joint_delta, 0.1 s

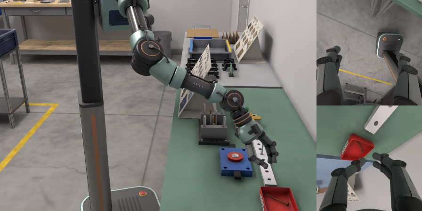R joints -10 56 66 31 -36 -19, 415 -747 117, 39 -49 -78, 90 37 23, 15, tips 0 -17 145, 12 15 147, -12 16 146. L joints -43 72 130 49 -68 131, 253 369 155, 0 0 -100, 0 -100 0, 126, tips 0 75 145, 12 -74 147, -12 -74 147. Torso joints 919. Base. Camera -178 -1666 783, 21 89 -40, 97 -24 -2

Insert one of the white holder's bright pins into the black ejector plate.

R560481522570375429501t500500500i500500500m500500500 L499501500500501501500 B500500500
